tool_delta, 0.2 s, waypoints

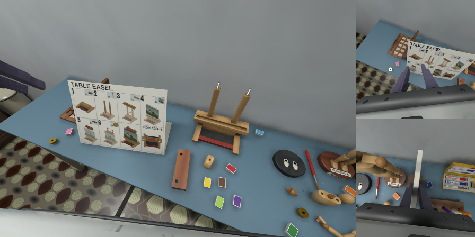R 776 446 145, 13 94 32, 93 0 -36, 20. L -416 245 315, 5 88 48, 98 -14 17, 40. Base. Camera 606, 0 78 63, 100 0 0

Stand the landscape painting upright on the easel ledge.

R500499500500500499480 L500500501501501500500
